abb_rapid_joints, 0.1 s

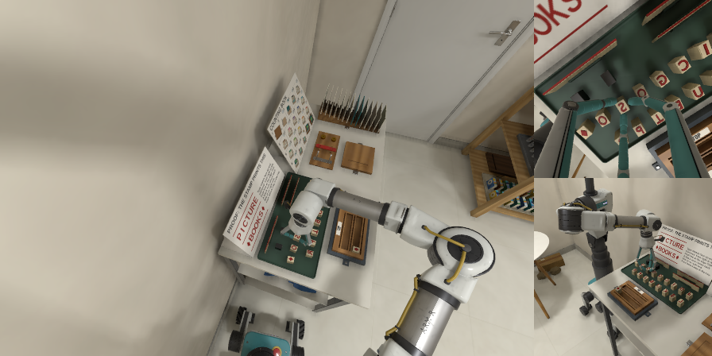R joints 121 30 -115 105 -79 72 -38, 508 -47 36, 6 -2 -100, 30 -95 3, 26, tips 0 -20 200, 15 9 200, -17 11 200. Torso joints 229. Camera 185 8 937, 53 11 -84, 20 -98 0
MoveAbsJ [120.5,30.0,-114.7,105.0,-78.8,72.5,-37.5], vmax, fine, tool0;
g_MoveTo 25.8;
Set_thumb [0.0,-19.9,199.7];
Set_index [15.5,8.7,199.8];
Set_middle [-16.9,11.1,200.4];
Set_torso [228.5];

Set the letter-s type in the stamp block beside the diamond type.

g_MoveTo 8.9;
Set_thumb [0.0,-18.9,197.7];
Set_index [13.5,7.7,197.8];
Set_middle [-12.9,7.1,197.4];
